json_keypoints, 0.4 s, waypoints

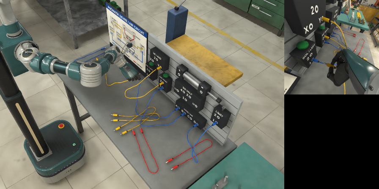R 556 -367 140, 42 9 -90, 1 -100 -9, 0, tips 18 36 106, 19 57 108, 6 45 63, -10 43 56, -22 42 51. Base. Camera -133 -1315 1277, 41 53 -74, 79 -61 0
{"arm": {"points": [505.2, -376.9, 248.0, 555.6, -356.7, 140.5, 555.8, -376.6, 138.7], "thumb": [18.2, 35.9, 105.8], "index": [18.5, 56.6, 107.6], "middle": [6.2, 45.0, 62.7], "ring": [-10.0, 43.2, 55.6], "little": [-21.9, 42.1, 50.8]}, "base": [0.0, 0.0, 0.000]}

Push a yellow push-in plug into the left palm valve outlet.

{"arm": {"points": [540.4, -387.4, 241.8, 590.2, -366.3, 134.2, 590.7, -386.6, 132.3], "thumb": [19.1, 44.7, 101.2], "index": [20.5, 47.6, 101.6], "middle": [6.2, 45.0, 61.9], "ring": [-10.4, 42.9, 55.6], "little": [-21.3, 41.2, 51.5]}, "base": [-0.2, -0.9, 0.000]}
